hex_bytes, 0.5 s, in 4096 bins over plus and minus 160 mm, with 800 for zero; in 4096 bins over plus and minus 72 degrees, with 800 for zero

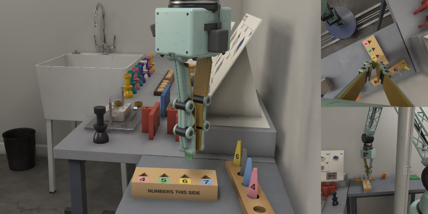R 60 251 646, 1 100 -1, 66 0 75, 14. Camera 375, 0 28 96, 100 -1 0

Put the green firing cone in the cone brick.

A667B08EE7FD8084A6FFF
